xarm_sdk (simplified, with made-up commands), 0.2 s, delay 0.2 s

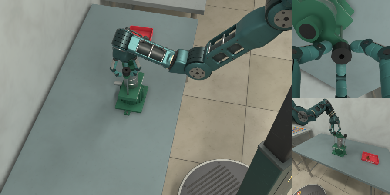R 481 273 253, 0 0 -100, -84 54 0, 35, tips 0 -26 151, 22 13 152, -23 13 152. Base. Camera -369 773 1363, 50 -35 -79, -57 -82 0
arm.set_servo_cartesian([481.2, 272.9, 253.1, 179.9, -0.2, -122.4])
arm.set_gripper_position(203)
arm.move_thumb(0.0, -25.7, 151.1)
arm.move_index(22.4, 13.0, 151.6)
arm.move_middle(-22.8, 13.2, 151.7)
base.move(0.0, 0.0, 0.0)

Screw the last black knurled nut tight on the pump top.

arm.set_servo_cartesian([481.5, 271.4, 253.9, 180.0, 0.2, -75.1])
arm.set_gripper_position(227)
arm.move_thumb(0.0, -26.2, 152.4)
arm.move_index(22.2, 12.7, 152.5)
arm.move_middle(-21.9, 12.7, 152.3)
